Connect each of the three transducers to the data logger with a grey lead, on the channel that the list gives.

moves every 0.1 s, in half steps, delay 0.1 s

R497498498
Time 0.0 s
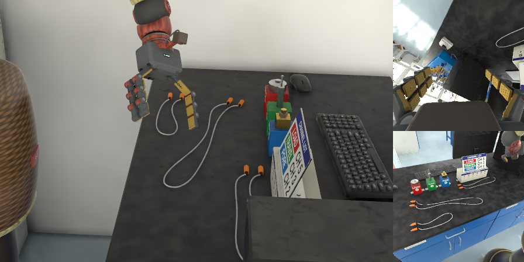C529 R487666553516562423575543550132e427531594

B501504500
B503514500
B507529500
R500496507 B510542500
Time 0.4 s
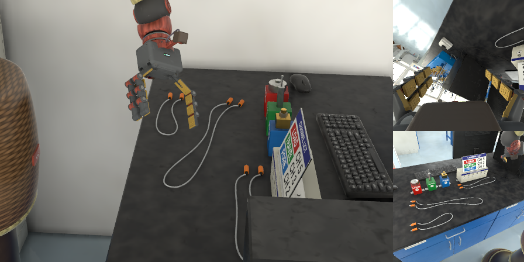C529 R487666555516562423575543551132e427531596

B513553500
B514559501
B515561501
B514558500
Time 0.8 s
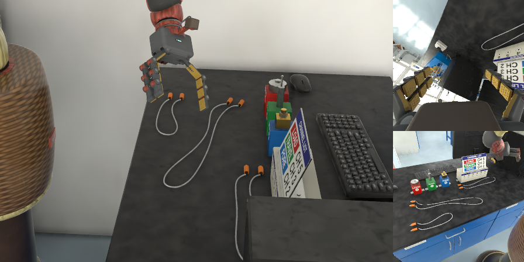C529 R494666579516561423574544551132e433531616

B513552500
B510542500
B507529500
B503515500
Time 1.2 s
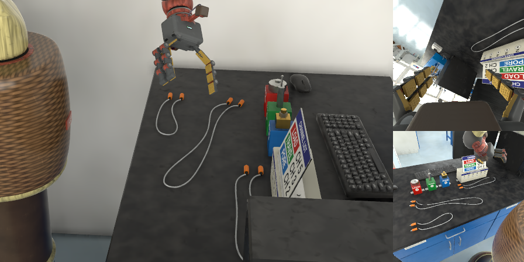C529 R499666599516561423575544550132e438531637

hold
hold
hold
hold
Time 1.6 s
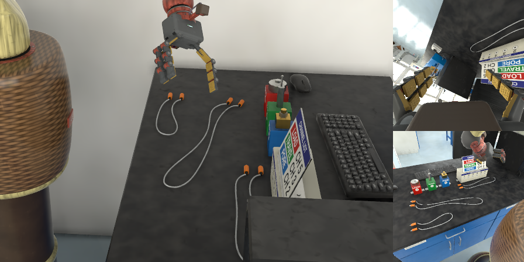C529 R499666599516562423575543551132e439531640

hold
hold
hold
hold
